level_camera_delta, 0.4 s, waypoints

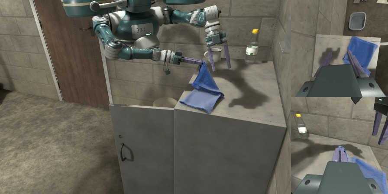R 252 393 1026, 97 20 -16, -16 -1 -99, 4. L 303 355 855, 16 90 -41, -95 26 19, 51. Camera 1435, -3 49 87, 100 7 0

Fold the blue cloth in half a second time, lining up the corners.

R523535544494482516496 L500500500499500500499
